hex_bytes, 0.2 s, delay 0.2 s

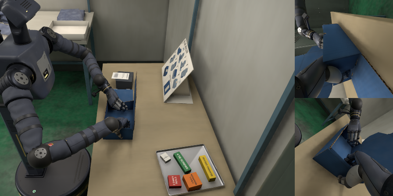R -97 966 886, 26 96 8, -2 -8 100, 35, tips 15 23 123, 21 73 125, 4 73 125, -13 71 121, -28 73 109. L -101 969 1100, 80 60 5, -6 0 100, 7, tips 22 -42 123, 21 -55 121, 4 -74 125, -12 -87 122, -28 -89 109. Base. Camera 1780, 3 63 78, 100 -4 0

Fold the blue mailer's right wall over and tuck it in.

8097E381B8287EA7F7DE67FE8347F37FF7DA7F68007E57F48007E08007FF7E1800800800800800800800FFF800800800800800800800800800800800800800800800800800800
